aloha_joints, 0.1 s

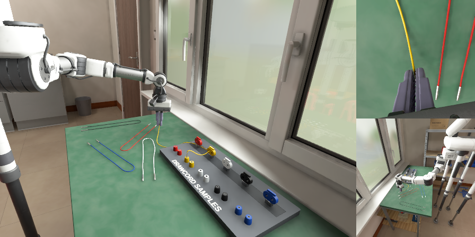R joints -73 86 101 91 -86 -80 103, 724 247 43, -1 0 -100, -84 54 1, 4. Torso joints 661. Base. Camera 323 -628 452, 47 80 -37, 87 -49 3
[-1.266, 1.505, 1.762, 1.593, -1.503, -1.388, 1.803, 0.03, 0.661, 0.000, 0.000, 0.000]

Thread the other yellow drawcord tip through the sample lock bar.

[-1.258, 1.503, 1.760, 1.588, -1.502, -1.390, 1.782, 0.00, 0.661, 0.000, 0.000, 0.000]
